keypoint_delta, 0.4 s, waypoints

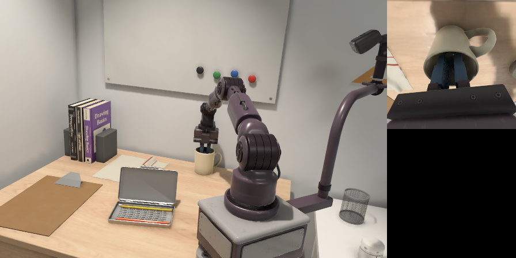R 78 500 1254, 0 100 0, 99 0 -11, 13. Camera 1366, 2 31 95, 100 -6 0

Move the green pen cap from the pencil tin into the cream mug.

R499534500513499499488499502
